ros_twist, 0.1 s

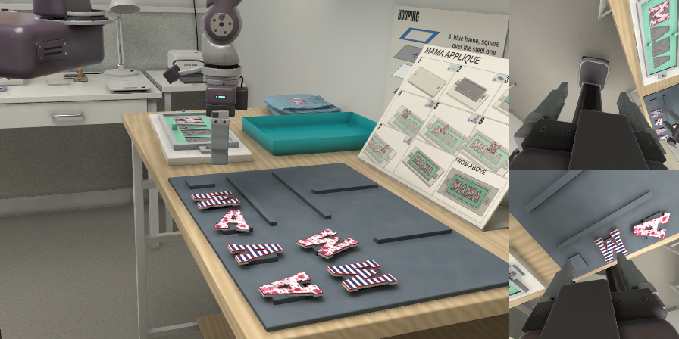R 120 -436 97, 1 1 -100, -94 -34 -1, 82. L 347 40 329, 0 0 -100, 0 -100 0, 94. Base. Camera -786 -782 386, 91 28 -32, 31 -95 3

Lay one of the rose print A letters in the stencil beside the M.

right_twist: {linear: {x: -0.198, y: -0.121, z: -0.007}, angular: {x: 0.06, y: -0.01, z: -0.09}}
right_gripper: {position: 0.082}
left_twist: {linear: {x: 0.000, y: 0.000, z: 0.000}, angular: {x: 0.00, y: 0.00, z: 0.00}}
left_gripper: {position: 0.094}
cmd_vel: {linear: {x: 0.000, y: 0.000}, angular: {z: 0.00}}
